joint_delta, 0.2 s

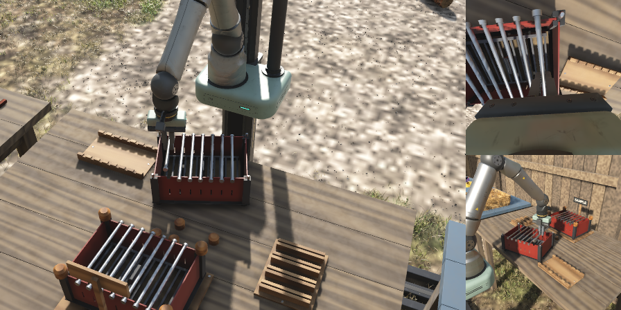R joints -8 25 -10 110 6 45 -27, 516 4 161, 1 0 -100, 38 -93 0, 8. Torso joints 583. Base. Camera 1508 587 1189, -69 -26 -68, -38 93 3

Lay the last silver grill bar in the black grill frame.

R495511504504501485505492 B500500500
